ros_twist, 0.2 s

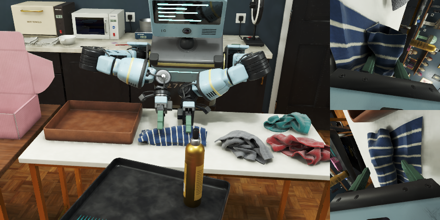R 527 -84 849, 62 3 -79, -79 -4 -62, 84. L 538 28 839, 88 5 -48, 48 2 88, 43. Base. Camera 1674 38 1477, -90 -8 -43, -9 100 1

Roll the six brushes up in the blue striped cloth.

right_twist: {linear: {x: 0.004, y: 0.002, z: -0.003}, angular: {x: -0.06, y: 0.59, z: -0.01}}
right_gripper: {position: 0.087}
left_twist: {linear: {x: 0.000, y: 0.000, z: 0.000}, angular: {x: 0.00, y: 0.00, z: 0.00}}
left_gripper: {position: 0.042}
cmd_vel: {linear: {x: 0.000, y: 0.000}, angular: {z: 0.00}}
